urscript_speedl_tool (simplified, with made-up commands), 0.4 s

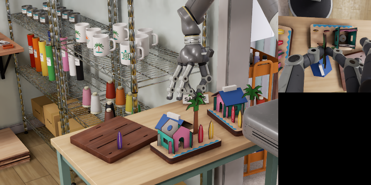R 182 645 1554, 4 95 -32, -86 -13 -49, 0, tips 0 -12 175, 30 94 176, 0 9 177, -30 95 176. Camera 837, -1 38 93, 100 4 0

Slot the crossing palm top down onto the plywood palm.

speedl(in_tool([0.006, 0.003, -0.018, 0.00, 0.00, 0.00]), a=5)
rq_move(243)
set_thumb([0.000, -0.030, 0.004])
set_index([0.000, 0.000, 0.000])
set_middle([0.000, 0.039, 0.010])
set_ring([0.000, 0.000, 0.000])
